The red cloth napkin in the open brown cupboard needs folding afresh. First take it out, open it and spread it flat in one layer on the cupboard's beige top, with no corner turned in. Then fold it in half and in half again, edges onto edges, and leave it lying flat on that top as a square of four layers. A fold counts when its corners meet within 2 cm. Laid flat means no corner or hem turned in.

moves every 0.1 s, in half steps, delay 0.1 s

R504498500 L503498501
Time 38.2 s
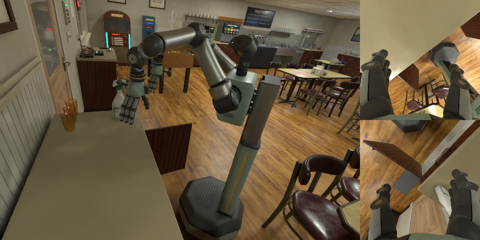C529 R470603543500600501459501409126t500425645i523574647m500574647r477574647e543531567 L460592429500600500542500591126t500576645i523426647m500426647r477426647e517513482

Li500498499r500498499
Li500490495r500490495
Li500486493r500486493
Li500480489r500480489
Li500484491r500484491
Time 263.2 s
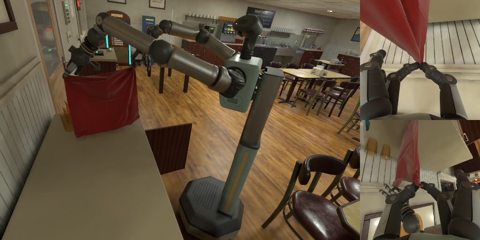C529 R441562513468568434590500457000t500490646i523578645m500506648r477586642e538522592 L368571469436576488518499402000t500509643i523423645m500493645r477413642e483531454

hold
R504498500 L507496501
hold
hold
hold
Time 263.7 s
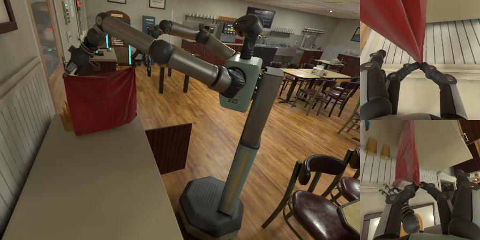C529 R441562513468568434590500457000t500490646i523578645m500506648r477586642e538522592 L368572469436576488518499402000t500509643i523423645m500493645r477413642e483531455

hold
hold
hold
hold
hold
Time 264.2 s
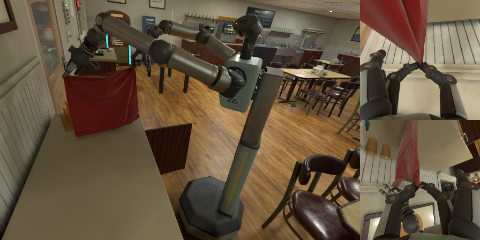C529 R441562513468568434590500457000t500490646i523578645m500506648r477586642e538522592 L368572469436576488518499402000t500509643i523423645m500493645r477413642e483531455

hold
hold
hold
hold
hold
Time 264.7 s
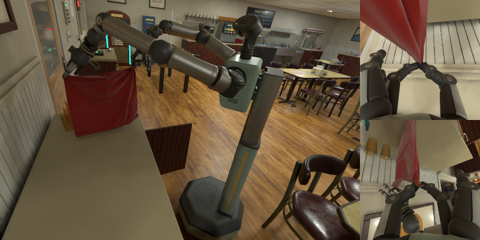C529 R441562513468568434590500457000t500490646i523578645m500506648r477586642e538522592 L368572469436576488518499402000t500509643i523423645m500493645r477413642e483531455

hold
hold
hold
R506486504498500501500 L504484498501500502500
R509476505496502502500 L502472495502500504500
R512476501495502502500 L503470492
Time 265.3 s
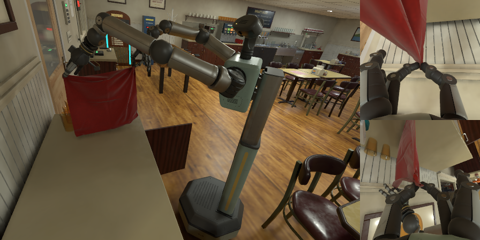C529 R441561513468568434590500457000t500490646i523578645m500506648r477586642e538522592 L367571469436575488518500402000t500509643i523423645m500493645r477413642e483531455

R515484493495502504500 L506478484
R517502475494502505500 L515498469
R523522454493502503500 L523518453501500497500
R525530443491502504500 L527530442502500495500
R525528443491500504500 L527530442501500493500
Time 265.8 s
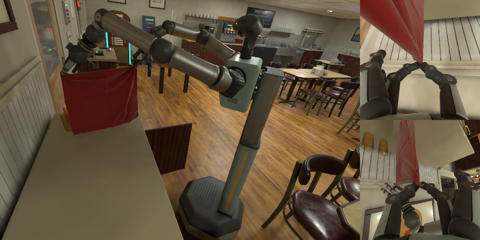C529 R444560508465563431589500455000t500490646i523578645m500506648r477586642e539524596 L369568463435575488518500402000t500509643i523423645m500493645r477413642e484530448

R526530446491500504500 L528528446501500493500
R527530448492502506500 L528528450502500495500
R528532446490502507500 L527530448502500495500
R529534439489502505500e485534491 L526532445499500494500
R529536437489502505500 L525534443499500494500e514514463
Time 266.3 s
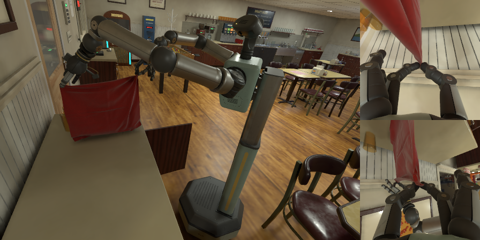C529 R450569493461555427589501453000t500490646i523578645m500506648r477586642e536532598 L375577447440579489518501402000t500509643i523423645m500493645r477413642e487535432

R528536439490502507500 L526536445502500495500
R528540441490502507500 L526536445502500495500
R528540441491502504500 L525538447
R529546443493502503500 L525544449500500496500
R527550444 L524546450502500495500
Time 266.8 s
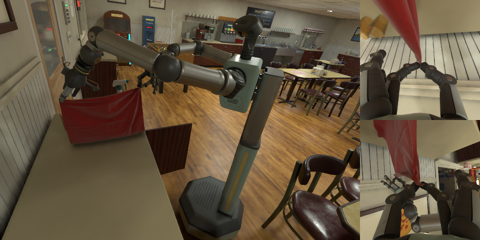C529 R457579476457547423588500452000t500490646i523578645m500506648r477586642e532542595 L381588432443582490518500402000t500509643i523423645m500493645r477413642e491539419

R527552444496502502500 L524548450502500495500
R528550446495504504500e486536465 L524550452500500496500
R526550451e488534464 L523548454500500496500
R522548457496502502500e491534465 L523548459
R519550465496504502500 L520548467501500497500e508518483
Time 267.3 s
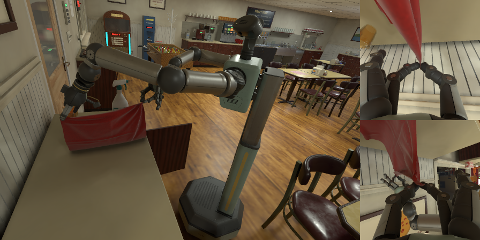C529 R464594460454543422586501450000t500490646i523578645m500506648r477586642e528552586 L386602418448585491518500402000t500509643i523423645m500493645r477413642e496546410

R518554472 L517552470500500496500
R517552475498502501500 L515550476500500496500
R516556477498504501500 L517552475500500496500
R514544478 L514544478501500497500
R513536481 L513534481501500497500
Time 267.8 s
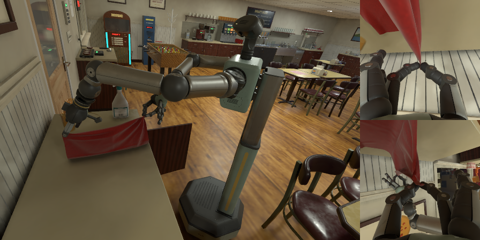C529 R467608452452541423585500447000t500490646i523578645m500506648r477586642e527561579 L390616410451587491518500402000t500509643i523423645m500493645r477413642e499551405

R508520490 L510518489
hold
hold
hold
hold
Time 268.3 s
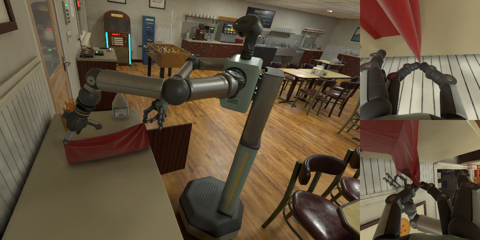C529 R469613449451541423585500447000t500490646i523578645m500506648r477586642e527565577 L391621407452587491518500402000t500509643i523423645m500493645r477413642e500553404

L504498500
hold
hold
L503496503
R503496503 L502496504
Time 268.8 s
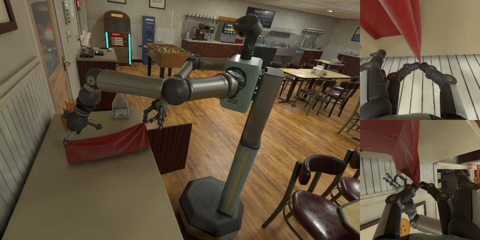C529 R469613449451541423585500447000t500490646i523578645m500506648r477586642e527565577 L391621407452587491518500402000t500509643i523423645m500493645r477413642e500553404

hold
hold
hold
R500514509504502498500 L498510514499498498500
R496530520507502497500 L490526526501498497500
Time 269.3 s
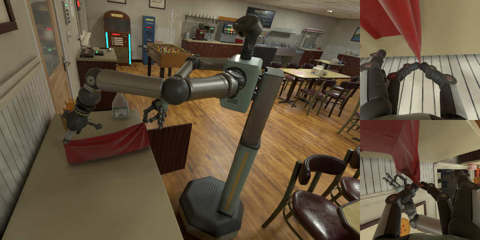C529 R469613450451541423585500447000t500490646i523578645m500506648r477586642e527565577 L391621407452587491519500402000t500509643i523423645m500493645r477413642e500553404

R491542528510500493500 L484536538501498497500
R487544534511498491500 L483538545501498497500
R484544542513498490500 L482536552502500499500
R484542551515496489500 L481532555503502501500
R482540557517494488500 L482532558505502502500
